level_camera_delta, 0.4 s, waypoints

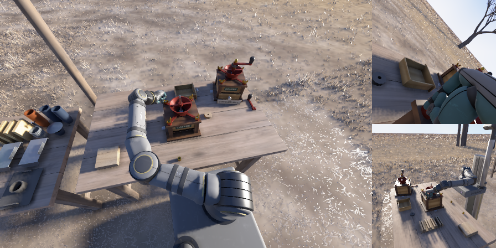R -134 582 578, 14 97 21, 53 -26 81, 0, tips 18 37 68, 14 40 104, 5 37 62. Base. Head -11 54. Camera 1524, 0 81 58, 100 0 0

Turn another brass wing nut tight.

R521499518500499501500t500500500i499502500m500500500 B500500500 E500499
